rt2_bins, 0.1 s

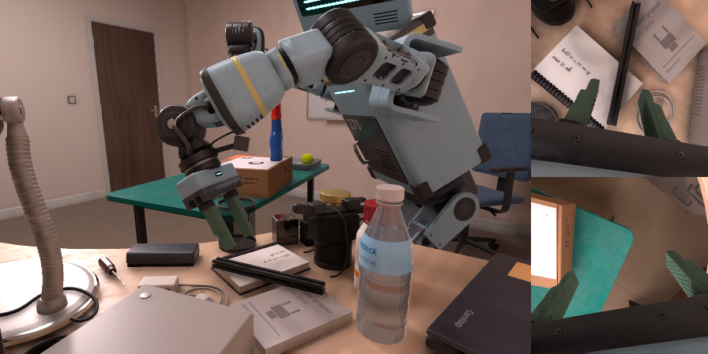R 497 35 287, 0 0 -100, 0 100 0, 110. L 535 496 81, -42 29 -86, 56 83 0, 50. Camera 549 1016 292, -12 -97 -21, -99 12 -1

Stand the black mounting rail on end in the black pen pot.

0 128 128 128 128 128 128 0 125 131 121 128 128 128 139
